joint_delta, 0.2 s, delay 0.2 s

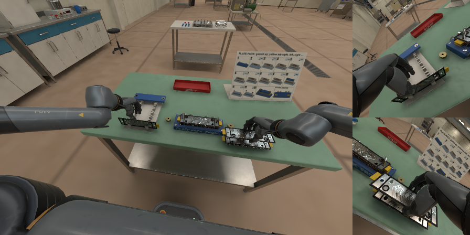R joints 68 107 -83 125 -112 36 -129, 474 -283 82, 2 7 -100, 100 1 2, 52, tips 17 12 124, 27 80 125, 6 80 125, -16 80 121. L joints 92 105 -116 140 42 -39 77, 493 270 103, 0 -7 -100, -100 3 -1, 30, tips 17 -23 124, 26 -70 125, 6 -70 125, -15 -71 121. Torso joints 640. Base. Camera 127 11 542, 65 9 -75, 14 -99 0

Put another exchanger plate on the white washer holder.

R451469480470419453547485t502529494i499484498m500489498r500495499 L500501500500499500500500t500500500i500500500m500500500r500500500 B500500500
